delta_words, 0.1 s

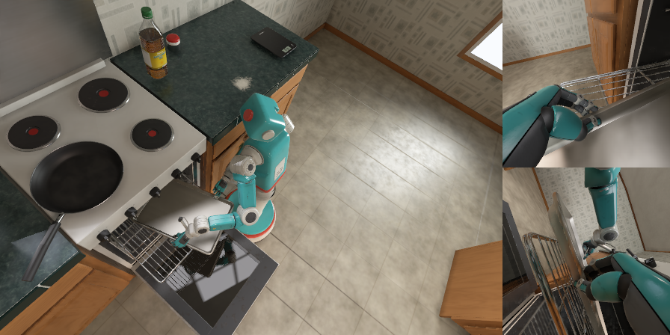R 25 1122 466, -46 78 -43, -20 -56 -80, 0, tips 10 27 82, 15 35 82, 4 34 82, -7 29 37, -14 28 34. L -146 1112 253, -60 77 23, 34 -2 94, 1, tips 10 -20 81, 15 -33 82, 4 -29 81, -7 -29 37, -14 -29 34. Camera 1726, 15 86 49, 98 -18 0

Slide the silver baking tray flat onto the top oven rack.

R down 3 tipaway 0 open 1t504536470i498485492m497478477r500500500l500500500 L down 3 near 1 ccw 1 tipleft 1 close 1t506463472i493525480m499508494r500501500l500501500
